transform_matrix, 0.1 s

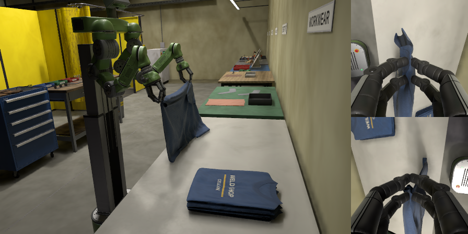R 436 -309 1158, 37 0 -93, -93 2 -37, 0, tips 18 -3 147, 18 6 148, -18 10 146, -18 -6 147. L 450 298 1157, 37 0 -93, 93 -2 37, 1, tips 17 8 146, 18 -9 145, -18 -8 147, -18 10 146. Base. Camera 890 -1580 1448, -27 92 -28, 96 27 -5
right matrix: -0.018 -0.928 0.373 0.436 -1.000 0.018 -0.005 -0.309 -0.002 -0.373 -0.928 1.158; gripper: 0.000; thumb: 0.018 -0.003 0.147; index: 0.018 0.006 0.148; middle: -0.018 0.010 0.146; ring: -0.018 -0.006 0.147
left matrix: 0.017 0.930 0.367 0.450 1.000 -0.017 -0.004 0.298 0.002 0.367 -0.930 1.157; gripper: 0.001; thumb: 0.017 0.008 0.146; index: 0.018 -0.009 0.145; middle: -0.018 -0.008 0.147; ring: -0.018 0.010 0.146
base: 0.000 0.000 0.000

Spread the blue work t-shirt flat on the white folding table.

right matrix: -0.019 -0.925 0.379 0.428 -1.000 0.019 -0.004 -0.309 -0.003 -0.379 -0.925 1.161; thumb: 0.018 0.023 0.130; index: 0.018 -0.032 0.121; middle: -0.018 -0.023 0.125; ring: -0.018 0.029 0.123
left matrix: 0.015 0.927 0.375 0.442 1.000 -0.014 -0.004 0.298 0.001 0.375 -0.927 1.161; gripper: 0.000; thumb: 0.018 -0.016 0.132; index: 0.018 0.024 0.125; middle: -0.018 0.027 0.123; ring: -0.018 -0.026 0.124
base: -0.041 0.000 0.000
